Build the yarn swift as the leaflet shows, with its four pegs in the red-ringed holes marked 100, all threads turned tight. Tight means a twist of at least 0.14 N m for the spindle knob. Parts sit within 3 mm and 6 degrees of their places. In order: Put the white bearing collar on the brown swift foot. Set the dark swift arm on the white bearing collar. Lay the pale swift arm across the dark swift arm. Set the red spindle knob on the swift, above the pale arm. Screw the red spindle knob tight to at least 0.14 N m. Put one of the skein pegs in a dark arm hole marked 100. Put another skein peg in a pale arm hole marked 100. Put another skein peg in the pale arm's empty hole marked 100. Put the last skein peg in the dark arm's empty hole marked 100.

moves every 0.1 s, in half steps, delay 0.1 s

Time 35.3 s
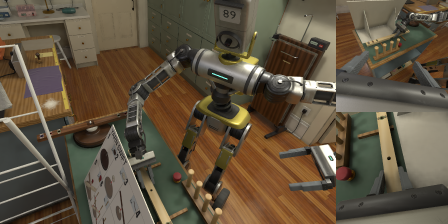C539 R493689364532573439411500454032e473649469 L597625342414549515521507597110e685592393

R499462502
R490444513
R482442532
R467444555
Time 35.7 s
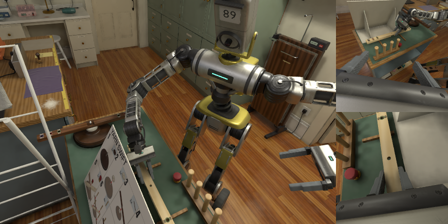C539 R492681366531573439411500454032e471646470 L597626342414549515521507597110e685592393

R455450574
R448460586500498500500
R444464588
R441468588
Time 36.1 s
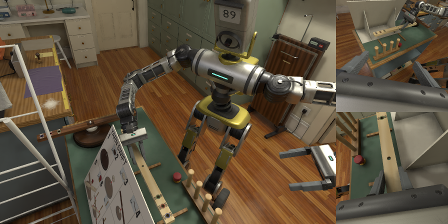C539 R482671382532573439412499453032e465641484 L597625342414549515521507597110e685592393

R438472589498498499500
R435478589
R434480588501498498500
R434484588503496500500
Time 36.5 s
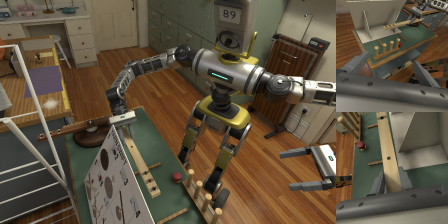C539 R469666400533572439412499452032e462634503 L597625342414549515521507597110e685592393

R431490588500496500500
R428492586
R426494584500498500500
R424494580
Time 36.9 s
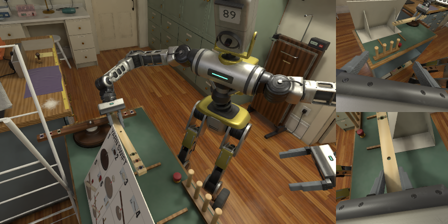C539 R454663419534572440413500450032e463625517 L597625342414549515521507597110e685592393

R419496577
R416500571500502500500
R411506565500504500500
R411512555500506500500
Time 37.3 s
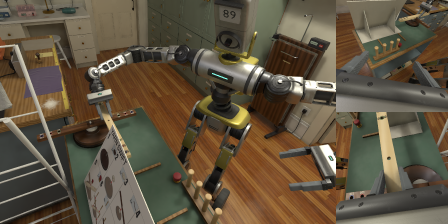C539 R437663435535572440413500450032e464620523 L597625342414549515521507597110e685592393

R417516544500506500500
R437518529502506501500
R458518515
R478510506
